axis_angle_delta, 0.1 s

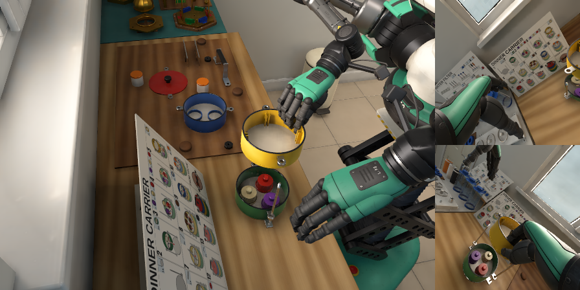R 449 59 238, 29 20 -94, 80 49 35, 0, tips 16 40 124, 21 55 126, 4 52 124, -12 53 122, -27 63 109. L 505 334 315, 0 0 -100, -100 0 0, 96, tips 15 12 123, 21 -106 124, 4 -106 125, -13 -107 122, -28 -104 102. Base. Camera 751 587 802, -14 -66 -74, -98 19 2

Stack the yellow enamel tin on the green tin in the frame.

right position: 0.1 0.2 -0.8; rotation: -0.08 -0.23 0.97 2.8; gripper: 0.0; thumb: 0.0 1.9 -0.8; index: -0.1 -1.2 -0.5; middle: 0.0 -0.2 -0.1; ring: 0.0 -0.3 -0.1; little: 0.0 0.0 0.0
left position: 0.0 0.0 0.0
base: 0.0 0.0 0.0
